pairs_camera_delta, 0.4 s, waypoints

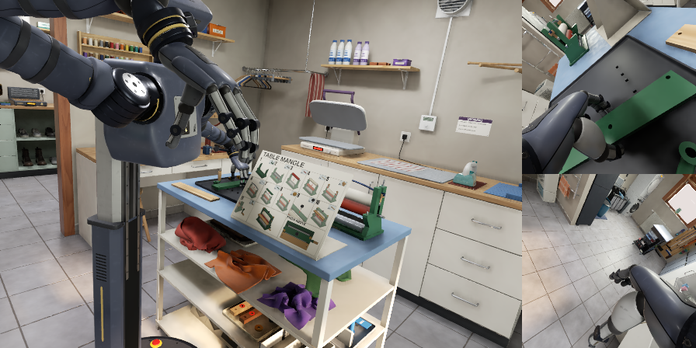R -72 -39 467, -10 96 24, 96 16 -24, 96, tips 15 -12 123, 21 106 124, 4 106 125, -13 107 122, -28 104 102. L -121 45 1723, -9 97 23, -70 -22 68, 58, tips 15 -9 125, 24 -82 125, 6 -83 126, -10 -40 66, -22 -39 59. Base. Camera 499, 10 -97 -24

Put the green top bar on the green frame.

R: position x=+0 y=+0 z=+0 thumb thumb_x=+0 thumb_y=+0 thumb_z=+0 | L: position x=+0 y=+0 z=+0 grip=-24 thumb thumb_x=+2 thumb_y=-35 thumb_z=-8 index index_x=-2 index_y=+19 index_z=-3 middle middle_x=+0 middle_y=+19 middle_z=-5 ring ring_x=+0 ring_y=+0 ring_z=-3 little little_x=+1 little_y=-1 little_z=-2 | base forward=+0 left=+0 turn_left=+0.0
